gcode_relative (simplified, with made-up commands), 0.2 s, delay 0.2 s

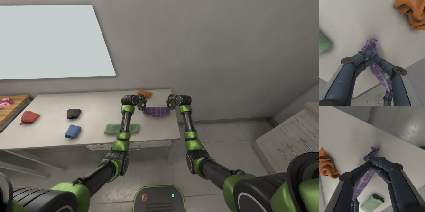R 700 -115 910, 25 14 -96, -84 -46 -29, 0, tips 0 -6 146, 12 5 147, -12 3 148. L 705 95 911, 23 -13 -97, 84 -48 26, 0, tips 0 11 147, 12 -5 148, -12 -4 148. Base. Head -3 49. Camera 113 -4 1600, 66 -3 -75, -5 -100 0

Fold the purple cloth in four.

T1 G91 G1 X-13.8 Y-1.8 Z-11.9 A1.3 B-2.5 C-0.1 S0.0
T2 G91 G1 X-13.7 Y-0.9 Z-11.0 A-1.5 B-2.8 C0.1 S0.0
